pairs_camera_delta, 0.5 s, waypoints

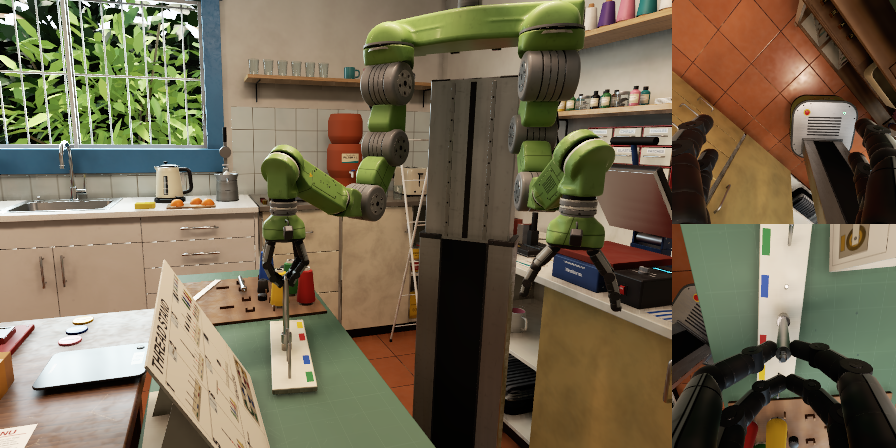R -117 124 1016, -1 98 18, -97 4 -26, 9, tips 19 -13 146, 18 12 146, -18 7 146, -18 -4 146. L 431 130 833, -1 98 18, -88 -9 47, 126, tips 18 74 147, 18 -74 147, -18 -74 147, -18 74 147. Base. Camera 484, 1 -98 -18

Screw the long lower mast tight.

R: position x=+5 y=+0 z=+1 rotation rx=-0.1 ry=+15.7 rz=+2.9 grip=-9 thumb thumb_x=+0 thumb_y=+7 thumb_z=-3 index index_x=-1 index_y=-10 index_z=-4 middle middle_x=+0 middle_y=-11 middle_z=-5 ring ring_x=+0 ring_y=+11 ring_z=-5 | L: position x=+0 y=+0 z=+0 rotation rx=+0.0 ry=+0.0 rz=+0.0 | base forward=+0 left=+0 turn_left=+0.0
